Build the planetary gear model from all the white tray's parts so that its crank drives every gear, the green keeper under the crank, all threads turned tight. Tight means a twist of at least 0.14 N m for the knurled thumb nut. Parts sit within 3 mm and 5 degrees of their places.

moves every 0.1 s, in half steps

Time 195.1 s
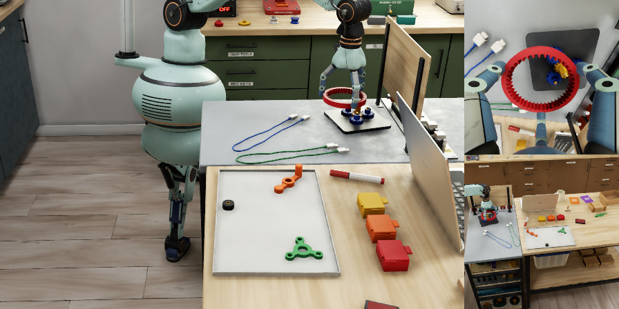C529 R586656639500600500595500468119t500431647i557533647m441533647e525572697

hold
hold
hold
hold
R514498503
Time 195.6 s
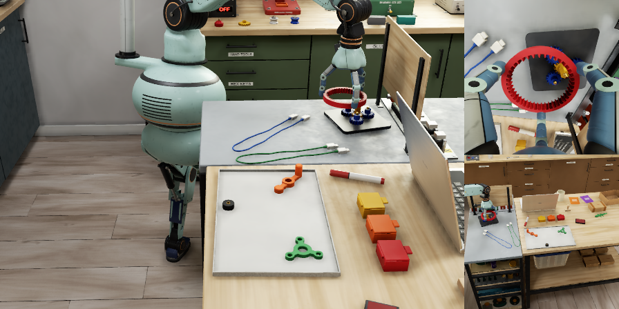C529 R586656639500600500595500468119t500431647i557533647m442533647e525572697

R530498506
R542498510
R547498512
R540498509
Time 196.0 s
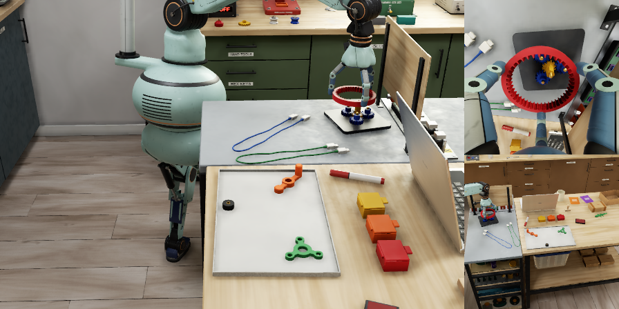C529 R594656641500600500595500468119t500431647i557533647m442533647e529579697

R529498505
R514498503
hold
R500500500
Ri477487500m524489500
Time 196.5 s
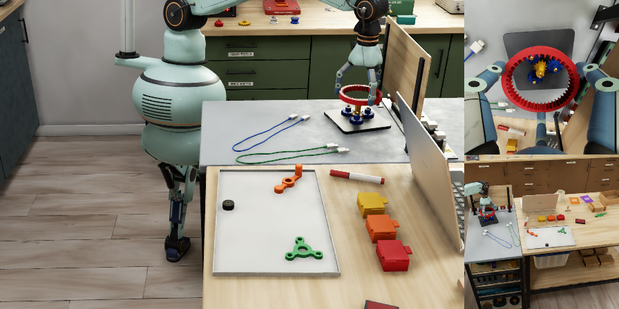C529 R598655642500600500595500468119t500431647i557533647m442533647e531583697

hold
hold
hold
R499506506
R496514512
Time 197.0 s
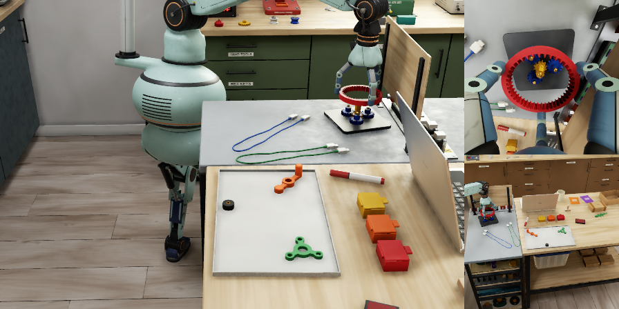C529 R598656642500600500595500468119t500431647i558532647m442533647e531582697

R498524508
R499534502
R500542500
R500542500
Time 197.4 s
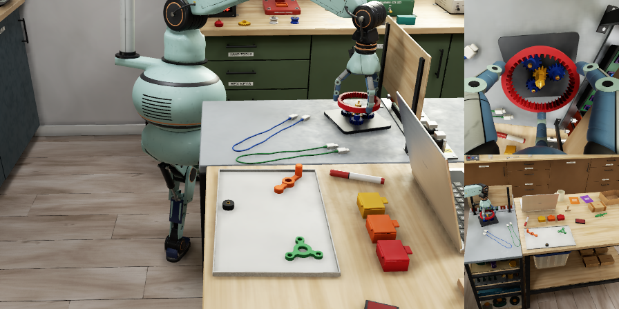C529 R598662643500600500595500468119t500431647i558532647m442533647e532583697

R500534500
R500526500
R500518500
R500514500
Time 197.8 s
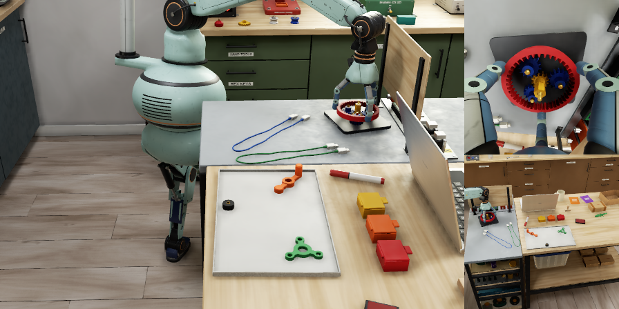C529 R598669643500600500595500468119t500431647i558532647m442533647e533585697

R500512500
R500512500
R500512500
R499510502
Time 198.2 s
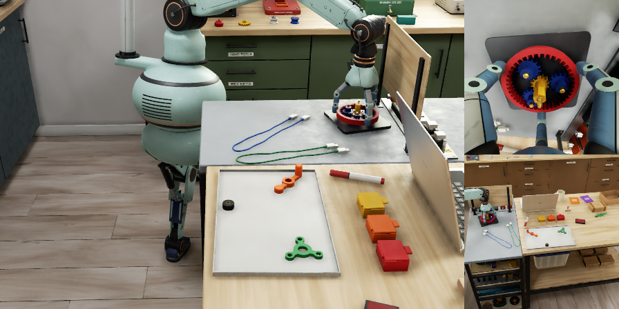C529 R598672643500600500595500468119t500431647i558532647m442533647e533586697

hold
R500500500
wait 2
R500500500t500515502i478489501m521489501
Rt500508502i487494503m512494503
Rt500499502i500501503m500501503
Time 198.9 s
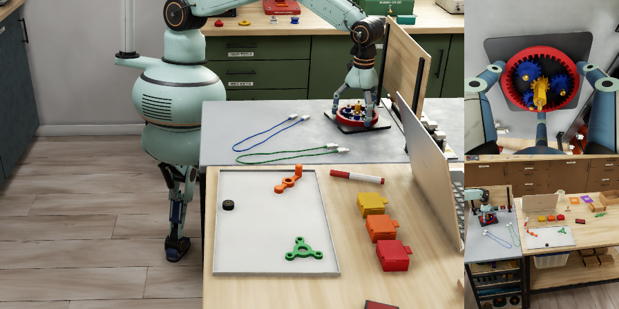C529 R597673643500600500595500468120t500430648i558533647m442534647e533586697

Rt500492500i507505501m493504501
Rt500491500i512508499m488507499
Rt500493499i511507498
Rt500495499
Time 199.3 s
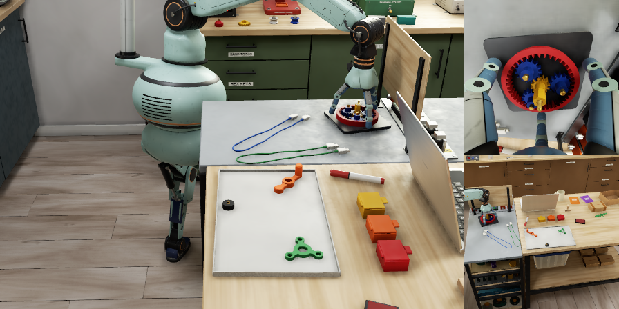C529 R597673643500600500595500468142t500421648i570540647m430540647e533586697

Rt500495499
Rt500497499
R500490500t500512500i490494500m510494500
R500472500t500513500
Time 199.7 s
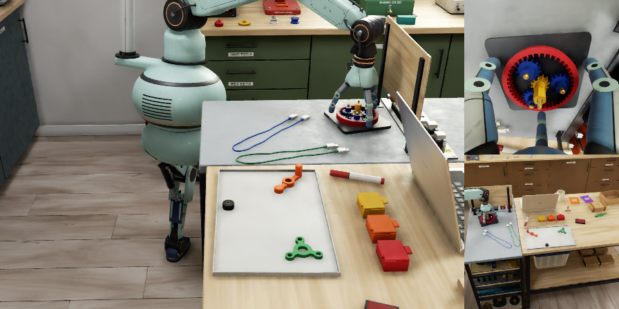C529 R597672643500600500595500468142t500420647i569540647m432540647e533586697

R499448502t500511499i491495499m509495499
R494428504t500507499i492495499m508495499
R480432513t500506500i491495500m509495500
R462460528t500505500i490494500m510494500
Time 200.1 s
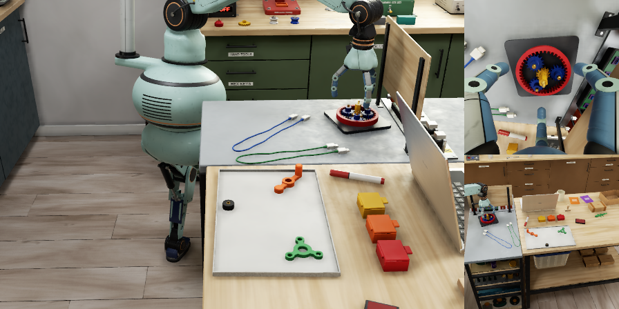C529 R595658645500600500595500468111t500435647i554531647m446531647e530578699

R454484533t500506500i490494500m510494500
R462496528t500507500i490494500m510495500
R479500516t500508500i490494500m510494500
R492500507t500508500i490494498m510494498
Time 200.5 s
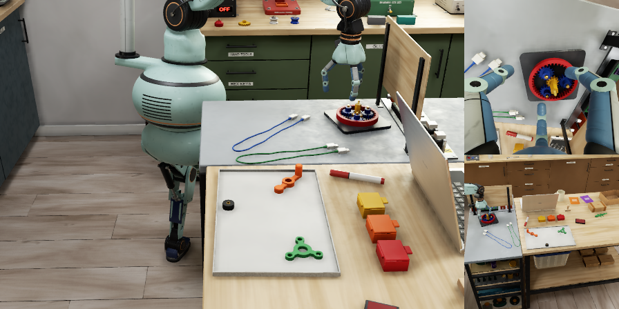C529 R588657650500600500595500468087t500443647i543525647m458525647e525567705

Rt500508500i490494494m510494494
Rt500508500i490494490m510494490
Rt500508500i489494488m510494488
Rt500512494i496498494m504498494 B499501500
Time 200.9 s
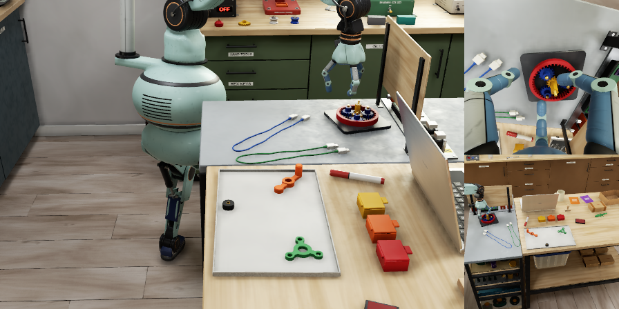C529 R588657650500600500595500468060t500453647i529517635m471517636e525567705

Rt500512491i496498495m504498495 B496505500
Rt500512488 B490512500
Rt500509494 B484520500
R495498497t500499501m500500499 B479526500
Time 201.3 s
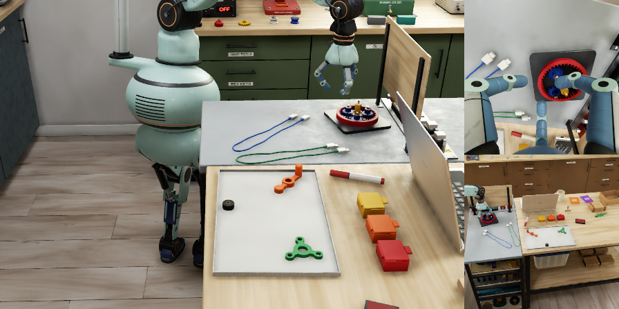C529 R582657649500600500595500468048t500467635i527516633m473516633e519567703

Rt500499500 B476530500
Rt500501496 B474532500
Rt500504498i495497498m505497498 B473533500
Rt500499500i500500501m501500500 B475530500
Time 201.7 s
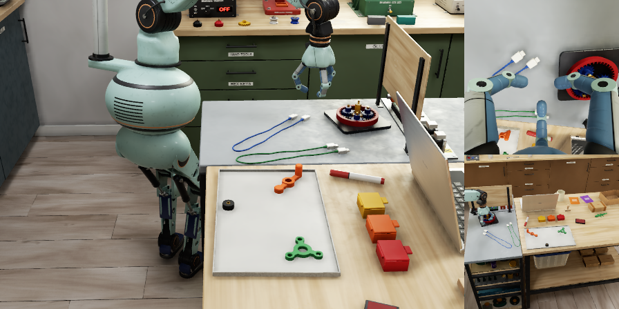C529 R562657644500600500595500468044t500468634i525514632m475515632e502567699

Rt500500499i500500501 B478526501
Rt500501498i502501501m498501501 B483521501
B489515500
B495507500
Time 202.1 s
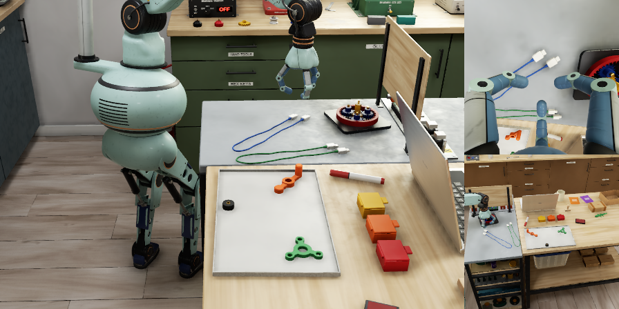C529 R552657641500600500595500468045t500469633i526515633m474515632e490567696

B494502500
B484500499
B469501499
B455503499
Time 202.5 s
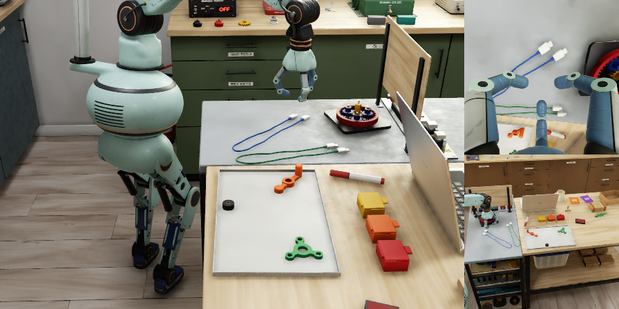C529 R548657634500600500595500468046t500469633i526515633m474515632e487567690

B445504499
B441504499
B443504499
B448504499
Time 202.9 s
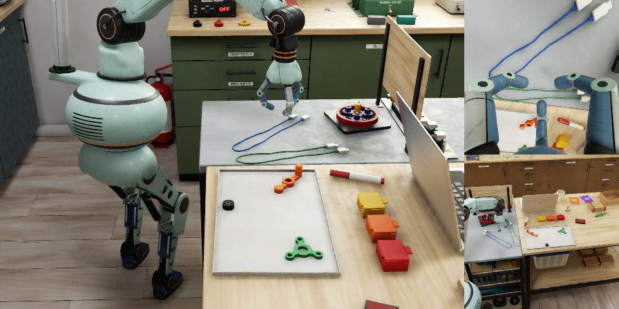C529 R536657610500600500595500468046t500469633i526515633m474515632e475567668

B456503499
B468502499
B483501500
B493499500
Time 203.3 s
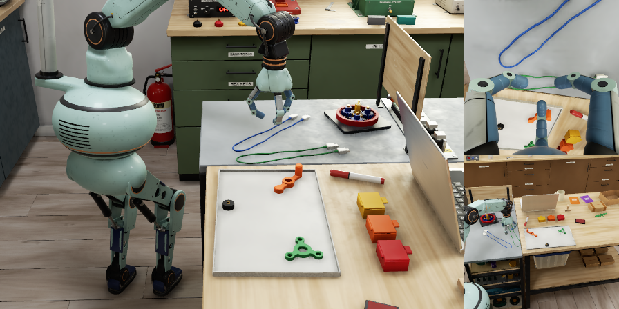C529 R529657599500600500595500467046t500469633i526515633m474515632e468567655

B493497500
B485493500
B475490501
B465487501
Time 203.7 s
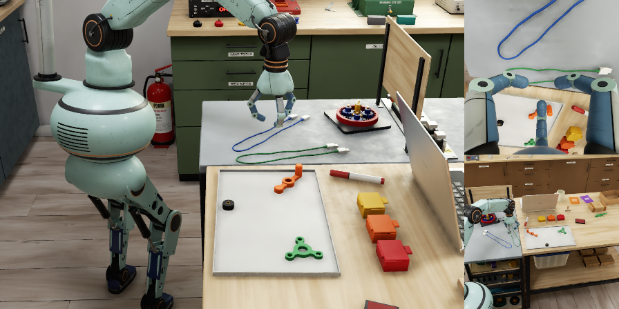C529 R530657592500600500595500468046t500469633i526515633m474515632e468567648

B458484501
B452481501
B446479501
B441477501
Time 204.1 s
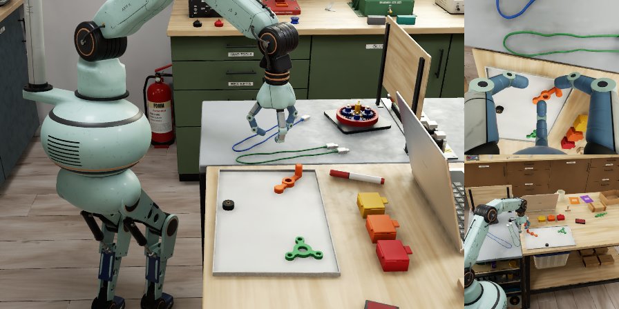C529 R528657569500600500595500468046t500469633i526515633m474515632e466567627

B439476501
B437475501
B437475501
B437474501
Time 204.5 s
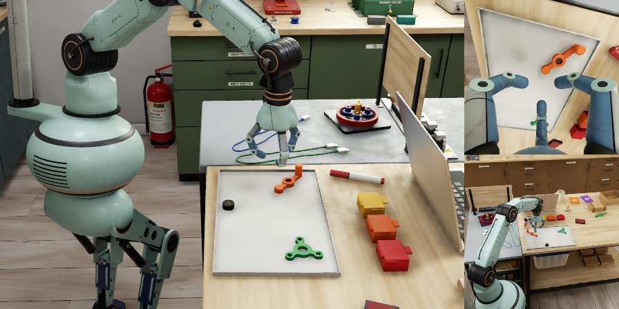C529 R527657540500600500595500468046t500469633i526515633m474515632e465567597

B438475501
B441476501
B445478501
B451481501
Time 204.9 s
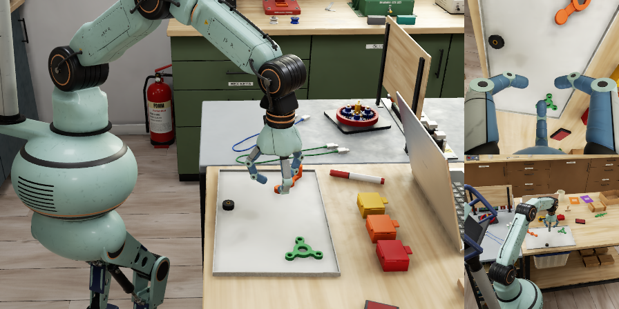C529 R526657512500600500595500468046t500469633i526515633m474515632e463567570

B457484501
B464486501
B472489501
B481492500
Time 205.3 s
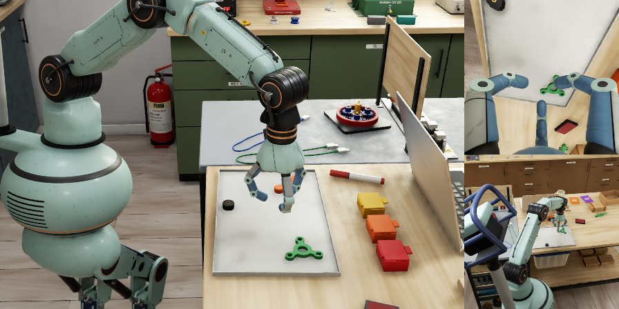C529 R525657497500600500595500469046t500469633i526515633m474515632e463567552

B490495500
hold
hold
hold
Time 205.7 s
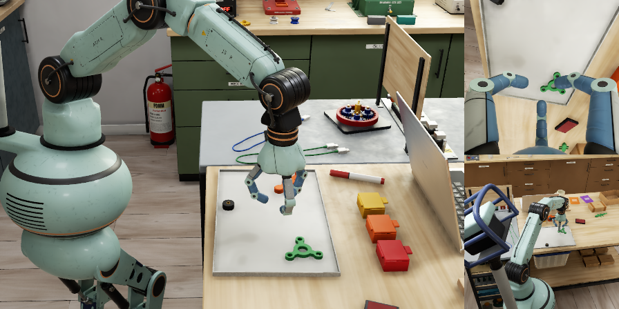C529 R526657496500600500595500469046t500469633i526515633m474515632e463567550

hold
hold
hold
hold
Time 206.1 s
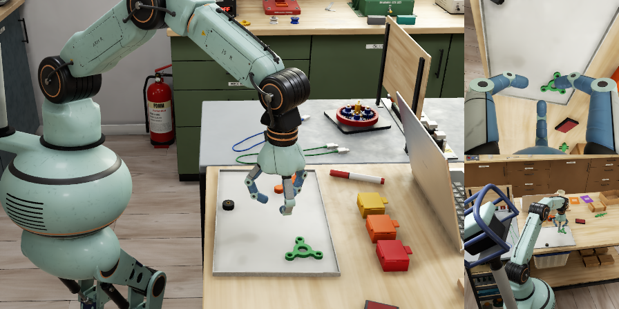C529 R525657496500600500595500469046t500469633i526515633m474515632e463567550

R510500489500504500500
R522502478500508500500
R536506464500510500500
R544512457500510500500
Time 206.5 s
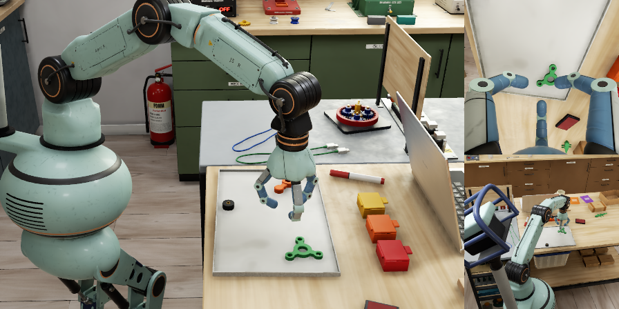C529 R530657491500600500593500464046t500469633i526515633m474515632e466574546

R541522462500510500500
R533530470500510500500
R520530483498510499500
R508524493499508497500
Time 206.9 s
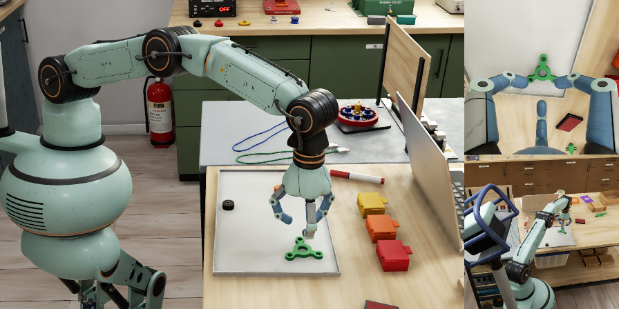C529 R537664485499600500590501456046t500469633i526515633m474515632e470589539

R502512496
R499504497500502500500
hold
hold
hold
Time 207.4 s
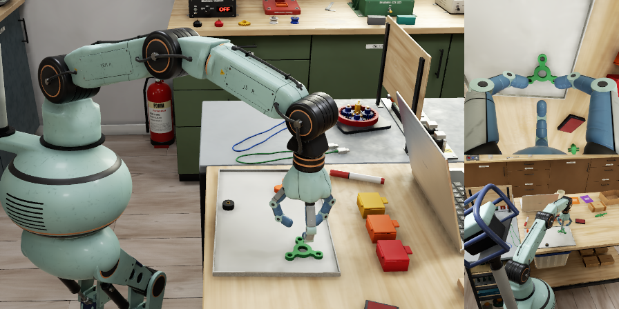C529 R537664484500600500589500455046t500469633i526515633m474515632e470590539

R502520501
R502540501
R502556501
R502558501
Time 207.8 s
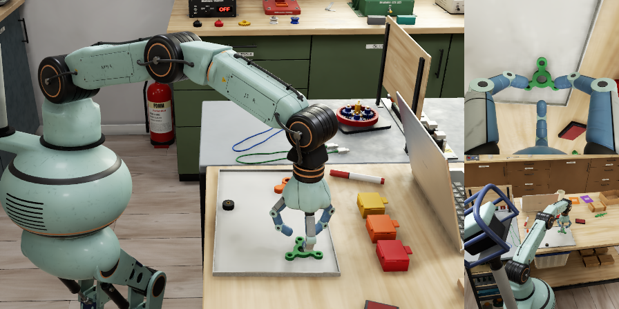C529 R537672485500600500589501455046t500469633i526515633m474515632e471593538

R500548500
R500532500
R500516500
hold
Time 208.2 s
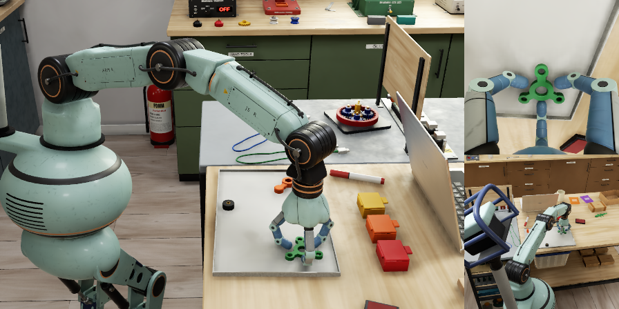C529 R537679485500600500589500455045t500469633i526515632m473515632e472596538

Ri501500500
hold
Rt500504500i496498500m504498500
R500502500
Rt500503500
R500500500t500505500i496498500m504498500
